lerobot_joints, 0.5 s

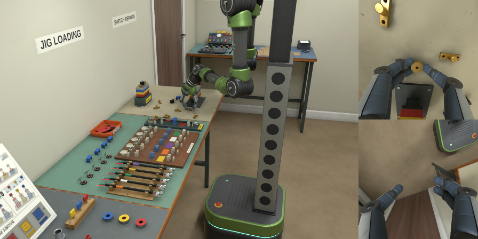R joints 69 -7 130 -22 -88 -151, 170 -568 178, 0 0 -100, 25 97 0, 62, tips 0 -40 145, 12 39 146, -12 39 147. L joints -43 -13 107 -30 -67 -130, 369 21 18, 0 0 -100, 100 5 0, 18, tips 0 17 146, 12 -17 147, -12 -18 146. Torso joints 704. Base. Camera -155 1704 743, 30 -86 -41, -95 -32 -2
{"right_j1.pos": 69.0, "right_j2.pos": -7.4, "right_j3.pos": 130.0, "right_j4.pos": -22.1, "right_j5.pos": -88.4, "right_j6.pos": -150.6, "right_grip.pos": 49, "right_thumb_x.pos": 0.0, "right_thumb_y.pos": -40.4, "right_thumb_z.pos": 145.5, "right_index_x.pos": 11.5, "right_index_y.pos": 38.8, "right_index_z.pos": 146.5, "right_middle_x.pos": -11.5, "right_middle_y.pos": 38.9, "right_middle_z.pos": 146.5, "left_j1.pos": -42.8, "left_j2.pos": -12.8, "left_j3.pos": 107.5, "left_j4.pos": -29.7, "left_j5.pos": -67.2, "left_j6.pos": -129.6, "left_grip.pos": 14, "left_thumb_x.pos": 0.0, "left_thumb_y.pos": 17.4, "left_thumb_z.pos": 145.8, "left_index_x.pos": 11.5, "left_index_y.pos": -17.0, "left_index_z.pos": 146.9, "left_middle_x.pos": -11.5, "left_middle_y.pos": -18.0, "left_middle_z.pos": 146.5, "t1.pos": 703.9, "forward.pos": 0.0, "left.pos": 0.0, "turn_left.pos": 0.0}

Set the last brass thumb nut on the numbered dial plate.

{"right_j1.pos": 69.0, "right_j2.pos": -7.4, "right_j3.pos": 130.0, "right_j4.pos": -22.1, "right_j5.pos": -88.4, "right_j6.pos": -150.6, "right_grip.pos": 50, "right_thumb_x.pos": 0.0, "right_thumb_y.pos": -40.8, "right_thumb_z.pos": 145.5, "right_index_x.pos": 11.5, "right_index_y.pos": 38.7, "right_index_z.pos": 146.5, "right_middle_x.pos": -11.5, "right_middle_y.pos": 39.7, "right_middle_z.pos": 146.5, "left_j1.pos": -42.9, "left_j2.pos": -12.9, "left_j3.pos": 107.8, "left_j4.pos": -29.7, "left_j5.pos": -67.5, "left_j6.pos": -129.6, "left_grip.pos": 1, "left_thumb_x.pos": 0.0, "left_thumb_y.pos": 11.0, "left_thumb_z.pos": 143.3, "left_index_x.pos": 11.5, "left_index_y.pos": -12.4, "left_index_z.pos": 144.9, "left_middle_x.pos": -11.5, "left_middle_y.pos": -14.6, "left_middle_z.pos": 145.6, "t1.pos": 703.9, "forward.pos": 0.1, "left.pos": -0.1, "turn_left.pos": 0.0}
